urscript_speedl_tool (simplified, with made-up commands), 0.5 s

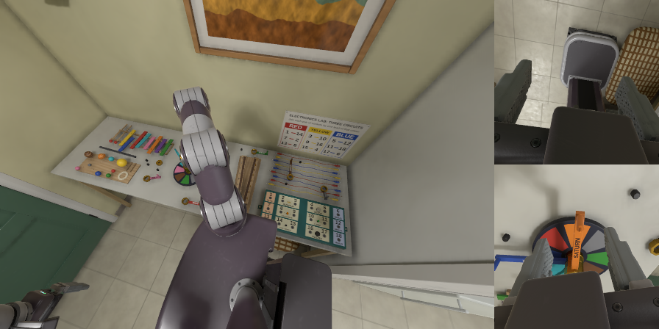R -220 771 502, -12 99 2, 12 3 -99, 59. L -506 611 -100, 0 100 0, 26 0 97, 94. Base. Head -75 58. Camera 923, 0 85 53, 100 0 0

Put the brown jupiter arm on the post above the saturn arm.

right: speedl(in_tool([0.270, 0.070, -0.010, -0.03, 0.06, -0.71]), a=5)
right: rq_move(80)
left: speedl(in_tool([0.000, 0.001, 0.000, 0.00, 0.00, 0.00]), a=5)
left: rq_move(0)
set_base([0.000, 0.000, 0.000])
set_head([0.00, 0.00])
